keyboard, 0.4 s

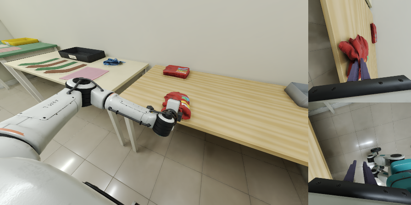R 375 257 -37, 0 100 0, -73 0 -68, 26. L 126 392 428, 37 44 82, 18 -90 40, 8. Base. Head 24 40. Camera 448, 0 64 76, 100 0 0

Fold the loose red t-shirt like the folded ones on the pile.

L> d8 f8 s9 i2 l1 x2
